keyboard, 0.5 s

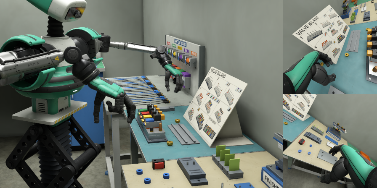R -90 328 992, 1 100 -1, 100 -1 1, 82, tips 15 -2 124, 24 95 126, 7 95 125, -10 40 66, -21 39 59. L 156 443 1813, -12 98 -17, -81 0 58, 32, tips 15 -23 124, 24 -70 125, 6 -70 125, -10 -40 66, -21 -39 60. Base. Camera 582, -1 25 97, 100 2 0

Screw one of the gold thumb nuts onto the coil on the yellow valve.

L> d98 f2 w18 i7 q26 l2
